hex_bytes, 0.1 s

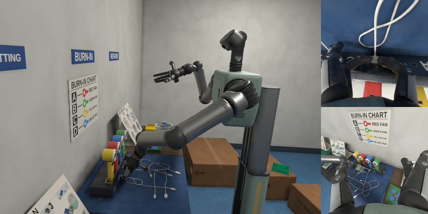R 11 168 1520, -82 33 -47, -48 5 88, 126, tips 0 -74 145, 23 102 130, 0 73 147, -23 102 130. L -177 695 1170, -45 88 13, -16 6 -99, 10, tips 0 15 129, 23 -78 145, 0 -12 132, -23 -78 145. Base. Camera 724, 1 23 97, 100 -5 0

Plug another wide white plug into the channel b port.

7CA7EA8948457E191D18880082E8028008008008007D480180080080081B7FE7F8800800800EDF80082080D8008008008007C781A800800800800800800
